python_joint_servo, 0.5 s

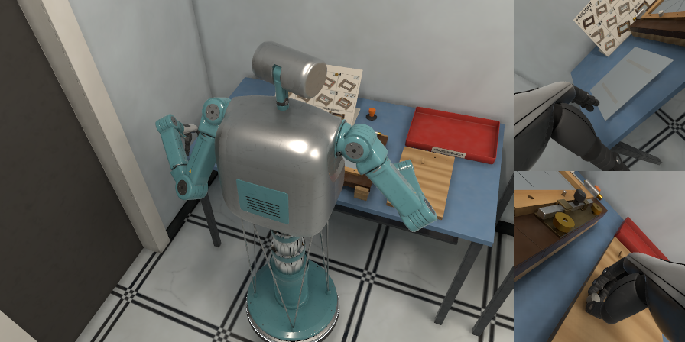R joints -11 46 -14 106 21 -44 30, 372 -354 36, 0 0 -100, 100 1 0, 7, tips 15 34 124, 24 57 125, 6 56 125. L joints -33 9 71 130 66 -89 -38, 151 490 196, 0 0 -100, -100 0 0, 96, tips 15 12 123, 21 -106 124, 4 -106 125. Torso joints 426. Base. Camera -904 -436 1401, 60 36 -72, 42 -90 -9
right.servo_j([-0.195, 0.806, -0.251, 1.848, 0.371, -0.775, 0.527])
right.gripper.move(0.007)
right.move_thumb(0.015, 0.034, 0.124)
right.move_index(0.024, 0.057, 0.125)
right.move_middle(0.006, 0.056, 0.125)
left.servo_j([-0.571, 0.151, 1.236, 2.271, 1.159, -1.554, -0.665])
left.gripper.move(0.096)
left.move_thumb(0.015, 0.012, 0.123)
left.move_index(0.021, -0.106, 0.124)
left.move_middle(0.004, -0.106, 0.125)
torso.move(0.426)
base.move(0.000, 0.000, 0.000)

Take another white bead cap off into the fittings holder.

right.servo_j([-0.195, 0.805, -0.251, 1.849, 0.371, -0.777, 0.527])
right.gripper.move(0.010)
right.move_index(0.024, 0.059, 0.125)
right.move_middle(0.006, 0.057, 0.125)
